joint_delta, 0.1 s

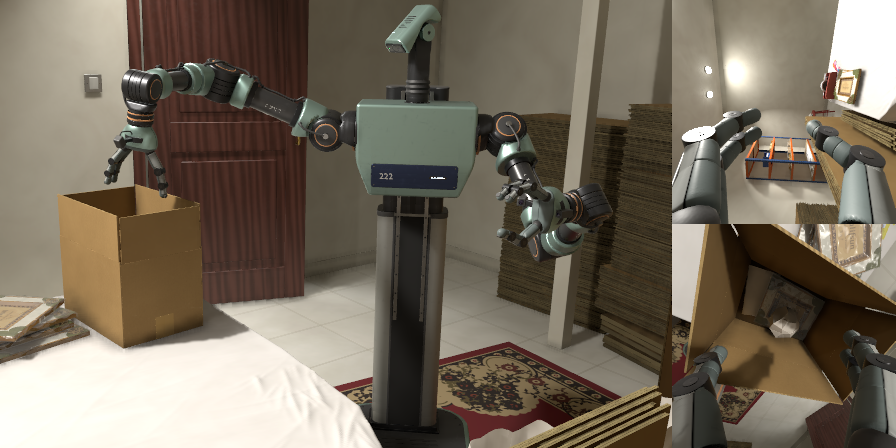R joints -8 115 77 107 -91 91, 416 -666 354, -9 -13 -99, -21 -97 15, 126, tips 0 -73 145, 12 72 146, -12 72 147. L joints 37 18 86 86 -58 -51, 716 159 391, 62 -78 2, 1 -1 -100, 50, tips 0 34 146, 12 -33 146, -12 -33 147. Torso joints 672. Camera 2016 -19 679, -97 -10 -24, -11 99 3

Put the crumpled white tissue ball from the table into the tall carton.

R489569499554517513500i500500500m500499500 L500500499500500499501t500500500i500500500m500500500
